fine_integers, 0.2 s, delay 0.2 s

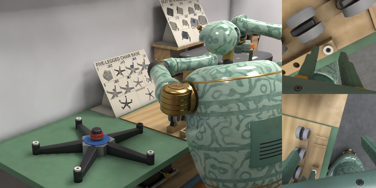R 477 -330 273, 18 -14 -97, -64 -77 0, 110. L 450 -141 102, 0 0 -100, -33 -94 0, 36. Base. Camera -994 944 758, 84 -43 -32, -45 -89 0
47702,-32987,27342,28656,-10358,3331,11000,44951,-14149,10152,-30947,5221,-23,3585,0,0,0

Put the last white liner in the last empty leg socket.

47691,-32966,27355,28654,-10356,3333,11000,43818,-13922,9468,-30945,5215,-27,3585,15,14,-2
